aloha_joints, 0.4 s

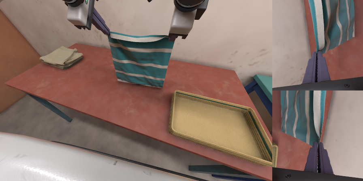R joints 115 19 -85 97 -109 93 -10, 566 -45 1149, 70 -4 -71, 71 -5 70, 3. L joints 110 54 -81 106 75 -82 -41, 582 249 1147, 70 -4 -71, -71 4 -70, 2. Torso joints 325. Base. Head 12 50. Camera 145 16 1289, 63 13 -77, 21 -98 0
[1.928, 0.950, -1.415, 1.856, 1.316, -1.426, -0.710, 0.01, 2.005, 0.331, -1.489, 1.687, -1.901, 1.615, -0.182, 0.02, 0.325, 0.000, 0.000, 0.000, 0.208, 0.874]

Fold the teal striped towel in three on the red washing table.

[1.903, 1.000, -1.417, 1.955, 1.376, -1.488, -0.671, 0.00, 1.969, 0.349, -1.477, 1.788, -1.829, 1.659, -0.102, 0.00, 0.325, 0.000, 0.000, 0.000, 0.206, 0.874]
